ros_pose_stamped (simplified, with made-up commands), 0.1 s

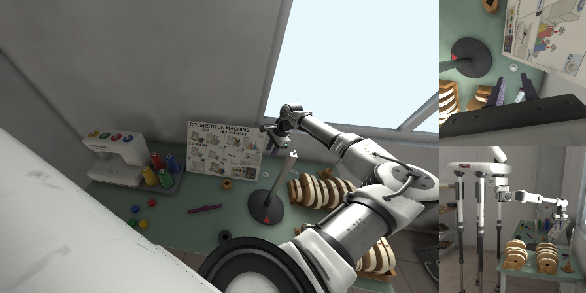R 789 51 943, -7 9 -99, 77 64 0, 34. Base. Head 29 46. Camera 241 38 1480, 61 33 -72, 48 -88 0
pose: {position: {x: 0.7894, y: 0.0509, z: 0.9427}, orientation: {x: -0.421, y: -0.905, z: -0.024, w: 0.051}}
gripper: {position: 0.0341}
base: {forward: 0.0000, left: 0.0000, turn_left: 0.000}
head: {pan: 0.499, tilt: 0.798}

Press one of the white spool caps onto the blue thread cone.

pose: {position: {x: 0.7955, y: 0.0417, z: 0.8907}, orientation: {x: -0.421, y: -0.905, z: -0.024, w: 0.049}}
base: {forward: 0.0000, left: 0.0003, turn_left: 0.000}
